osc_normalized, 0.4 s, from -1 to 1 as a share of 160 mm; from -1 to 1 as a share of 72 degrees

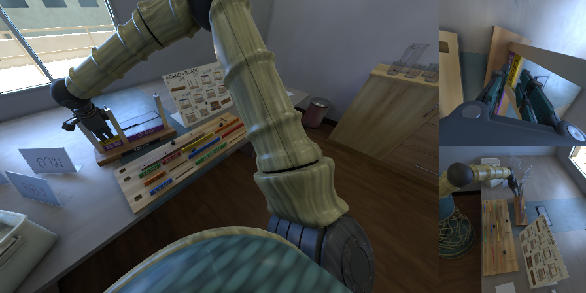R 819 58 142, 41 1 -91, 91 2 41, 24. Camera 117 -49 545, 58 -43 -69, -59 -81 0

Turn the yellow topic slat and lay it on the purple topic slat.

[-0.472, -0.214, -0.005, 0.000, 0.030, 0.007, 0.50]
